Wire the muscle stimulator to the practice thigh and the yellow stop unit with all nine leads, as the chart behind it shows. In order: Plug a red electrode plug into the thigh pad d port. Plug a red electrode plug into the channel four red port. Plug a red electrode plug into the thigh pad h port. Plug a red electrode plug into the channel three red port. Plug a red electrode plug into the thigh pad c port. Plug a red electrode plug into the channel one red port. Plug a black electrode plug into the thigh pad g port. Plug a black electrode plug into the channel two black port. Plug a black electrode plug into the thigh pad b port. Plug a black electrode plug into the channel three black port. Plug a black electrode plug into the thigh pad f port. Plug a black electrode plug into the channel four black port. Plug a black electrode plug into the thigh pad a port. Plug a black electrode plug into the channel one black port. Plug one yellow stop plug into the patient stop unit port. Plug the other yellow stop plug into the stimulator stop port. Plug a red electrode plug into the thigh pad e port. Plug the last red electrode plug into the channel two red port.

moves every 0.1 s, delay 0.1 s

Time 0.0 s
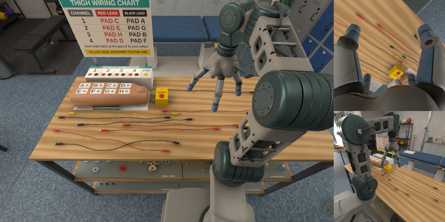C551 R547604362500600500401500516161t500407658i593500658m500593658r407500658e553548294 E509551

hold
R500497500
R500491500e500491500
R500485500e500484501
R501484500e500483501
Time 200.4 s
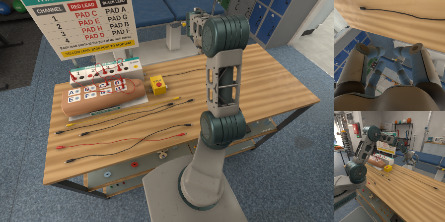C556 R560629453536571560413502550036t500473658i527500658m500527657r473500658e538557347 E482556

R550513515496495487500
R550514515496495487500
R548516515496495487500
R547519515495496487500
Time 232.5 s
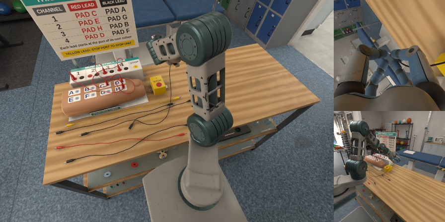C556 R512631431523563574406534500020t500480656i518500656m500519656r484500655e522550332 E482556

R475483486502511516500
R474486486502511516500
R474488485502511516500
R474490484501511516500
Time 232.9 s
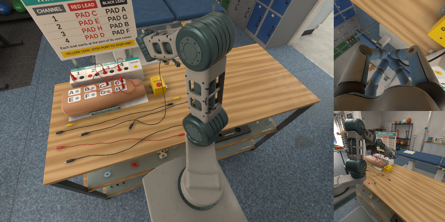C556 R502623425519566573402510516020t500481656i518500656m500519656r484500655e521548326 E482556

R474492484501511515500
R473494485501511515500
R473496484501511516500
R473496484501512516500
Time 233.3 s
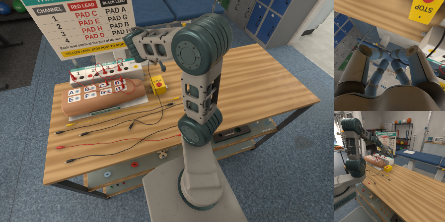C556 R490620418515568572406487532020t500481656i518500656m500519656r484500655e518548322 E482556

R473497484501512515500
R472498484500511515500
R473499484500511515500
R473499483500512515500
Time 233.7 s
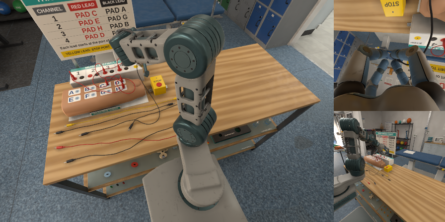C556 R477618410511571570421463549020t500481656i518500656m500519656r484500655e513547320 E482556

R472500483500512515500
R473500484500512515500
R474501484499512515500
R473501484499512515500
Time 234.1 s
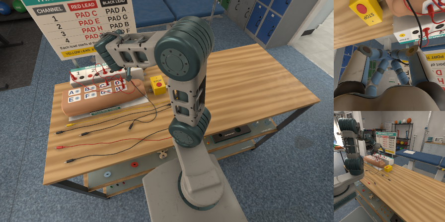C556 R466618404508572569439449560020t500481656i518500656m500519656r484500655e509547318 E482556

R473501484499512515500
R474502484499512515500
R474502484499512515500
R473502484499512514500
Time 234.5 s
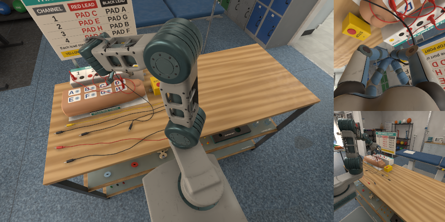C556 R454619397504574567464439570020t500481656i518500656m500519656r484500655e504548317 E482556

R474503484499512514500
R475504485498512515500
R475505485498512515500
R475507485498513514500
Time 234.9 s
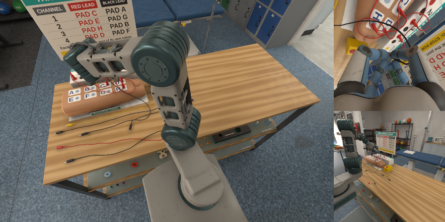C556 R443620390499576565491435576020t500481656i518500656m500519656r484500655e498548315 E482556

R476508485498513514500
R478510486498512514500
R480513488497512514500
R483520490497512513500
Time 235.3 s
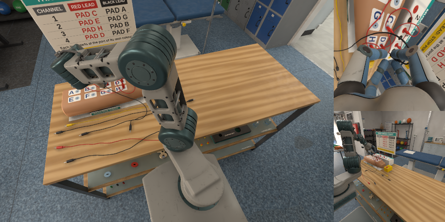C556 R433624384496577563520438576020t500481656i518500656m500519656r484500655e492549314 E482556

R488525493498511512500
R494525496498508509500
R499520499498505506500
R501512500499503503500
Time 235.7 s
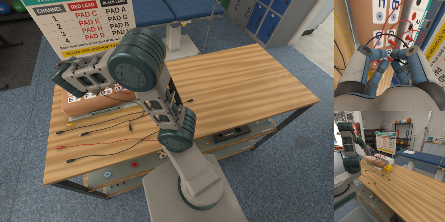C556 R427633380493578562542446573020t500481656i518500656m500519656r484500655e487551314 E482556

hold
hold
hold
hold
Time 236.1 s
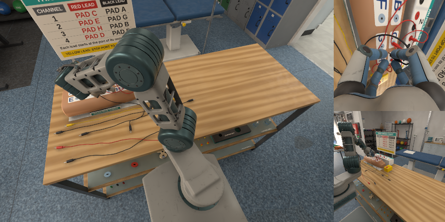C556 R427637380492579561545448573020t500481656i518500656m500519656r484500655e486551315 E482556

hold
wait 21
R499506499500500501500
R499513498500500502500
R499516498500499502500
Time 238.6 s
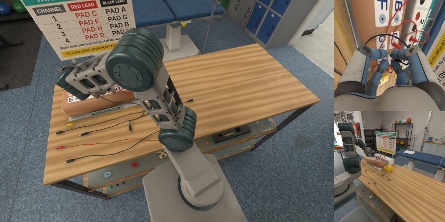C556 R427638380491579561545448573020t500481656i518500656m500519656r484500655e486551315 E482556

R499515498501499502500
R499511499
R499508499
hold
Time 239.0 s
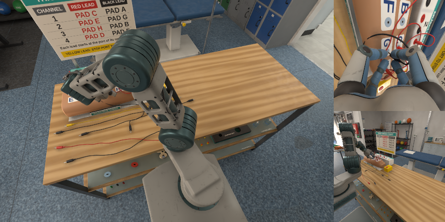C556 R426644380489578562546449572020t500481656i518500656m500519656r484500655e484552315 E482556

hold
hold
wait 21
R501501501
R501503502t500501500i496500499m500497499r502500500
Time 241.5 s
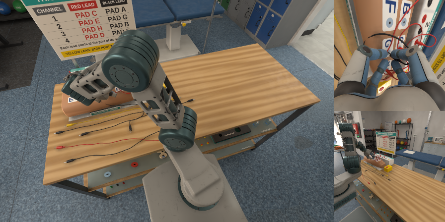C556 R426645379489578562546449573020t500481656i518500656m500519656r484500655e483553316 E482556

R501503502i496500498m500496498
R501502502i496500498
Rt500501500i496500498r502500499
R502501501
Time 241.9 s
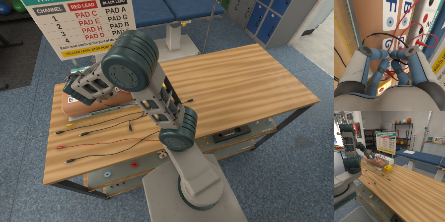C556 R427646380489578562546449573018t500482656i517500656m500519656r486500655e483553316 E482556

R501502501m500496499
Ri495500499r501500500
Ri495500498
Rt500501500
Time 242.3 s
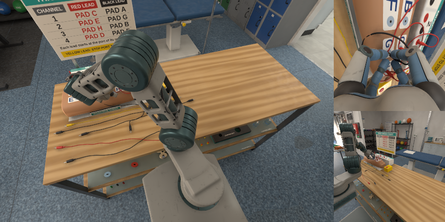C556 R427646380489578562546449573017t500482656i517500656m500519656r488500654e483553316 E482556

Ri495500498m500495498
hold
Rr501500500
Rt500501500
hold
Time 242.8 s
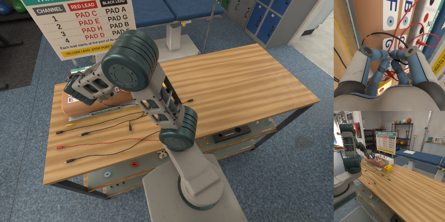C556 R427646380489578562546449573016t500484656i517500656m500519656r489500654e483553316 E482556

hold
Ri494500498m500494498r501500500
hold
hold
Rt500501500
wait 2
Rm500494498r501500500
Ri493500498
hold
R500501500t500501500i493500497m500493497
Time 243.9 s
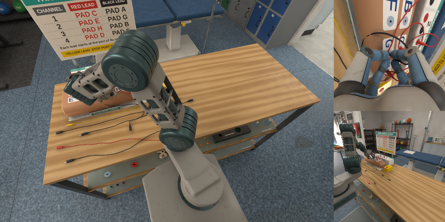C556 R427646380489578562546449573015t500485656i517500657m500518657r490500654e483553316 E482556

hold
Rr501500500
Ri493500497
R498502500
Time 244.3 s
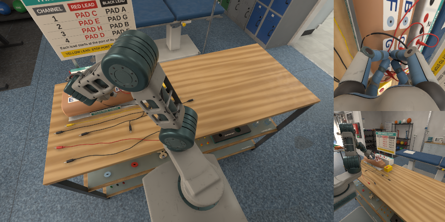C556 R427646380489578562546449573014t500485656i516500657m500518657r490500655e483553316 E482556

R497502500m500492497
R498502500
R501502500t500501499
R503502500500500500500
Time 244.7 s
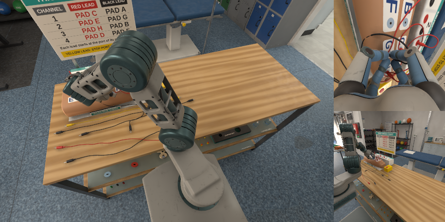C556 R426647380489578562546449572014t500485656i516500657m500518657r490500655e482553316 E482556

R504502501
Rt500501500
R501502501
hold
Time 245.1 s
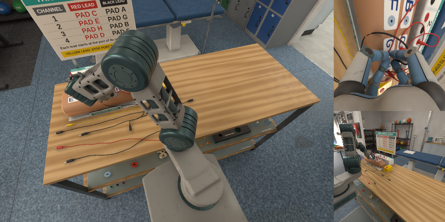C556 R427647380489578562546449572014t500486655i516500657m500518657r490500655e483553316 E482556

hold
R498501500i493500497r501500499
R496501500
R497501500
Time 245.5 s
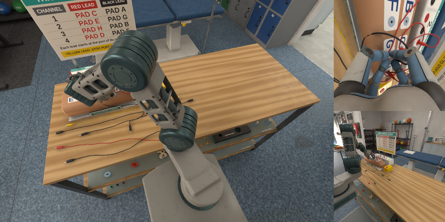C556 R426647380489578562546449572013t500486656i516500657m500518658r491500655e482553316 E482556

Rr501500500
R502501500
R504501501
hold
